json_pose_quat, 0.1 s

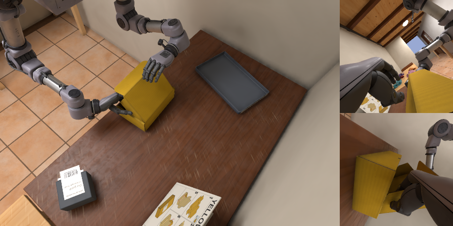R 386 -117 907, 92 30 -27, -28 95 8, 0, tips 15 34 124, 20 47 125, 5 50 124, -13 67 121, -32 65 109. L 384 13 1016, 3 -71 -70, -3 70 -71, 30, tips 15 -24 125, 22 -69 125, 5 -69 125, -13 -70 121, -33 -70 109. Base. Camera 797 -416 1769, -27 40 -87, 78 62 5
{"right": {"position": [0.386, -0.117, 0.907], "rotation": [0.591, -0.090, 0.792, 0.120], "gripper": 0.000, "thumb": [0.015, 0.034, 0.124], "index": [0.020, 0.047, 0.125], "middle": [0.005, 0.050, 0.124], "ring": [-0.013, 0.067, 0.121], "little": [-0.032, 0.065, 0.109]}, "left": {"position": [0.384, 0.013, 1.016], "rotation": [0.009, -0.022, 0.923, -0.384], "gripper": 0.030, "thumb": [0.015, -0.024, 0.125], "index": [0.022, -0.069, 0.125], "middle": [0.005, -0.069, 0.125], "ring": [-0.013, -0.070, 0.121], "little": [-0.033, -0.070, 0.109]}, "base": [0.000, 0.000, 0.000]}

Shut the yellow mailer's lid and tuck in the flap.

{"right": {"position": [0.386, -0.116, 0.905], "rotation": [0.589, -0.092, 0.794, 0.122], "thumb": [0.018, 0.047, 0.121], "index": [0.019, 0.040, 0.122], "middle": [0.005, 0.049, 0.124], "ring": [-0.013, 0.066, 0.121], "little": [-0.033, 0.065, 0.109]}, "left": {"position": [0.375, 0.013, 1.006], "rotation": [0.010, -0.022, 0.923, -0.384], "thumb": [0.015, -0.024, 0.124], "little": [-0.033, -0.071, 0.109]}}
